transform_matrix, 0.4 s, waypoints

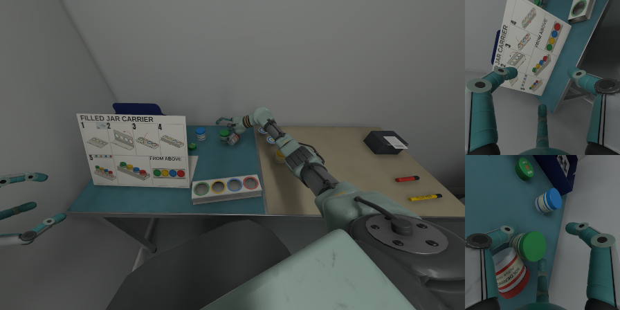R 737 -265 71, 61 56 -56, 79 -44 42, 85, tips 0 -51 147, 44 25 147, -44 25 147. L 418 286 266, 62 -53 -57, -78 -48 -41, 90, tips 0 53 147, 46 -27 146, -46 -27 147. Base. Head -24 46. Camera 99 -32 583, 63 -28 -72, -41 -91 0
right matrix: 0.018 0.793 0.609 0.737 0.700 -0.445 0.559 -0.265 0.714 0.416 -0.563 0.071; gripper: 0.085; thumb: 0.000 -0.051 0.147; index: 0.044 0.025 0.147; middle: -0.044 0.025 0.147
left matrix: 0.056 -0.779 0.624 0.418 -0.702 -0.475 -0.530 0.286 0.710 -0.408 -0.574 0.266; gripper: 0.090; thumb: 0.000 0.053 0.147; index: 0.046 -0.027 0.146; middle: -0.046 -0.027 0.147
base: 0.000 0.000 0.000
head: -0.420 0.801

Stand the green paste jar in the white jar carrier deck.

right matrix: 0.019 0.793 0.609 0.737 0.700 -0.446 0.558 -0.265 0.714 0.415 -0.563 0.071; gripper: 0.064; thumb: 0.000 -0.034 0.147; index: 0.043 0.026 0.147; middle: -0.029 0.017 0.148
left middle: -0.045 -0.027 0.147
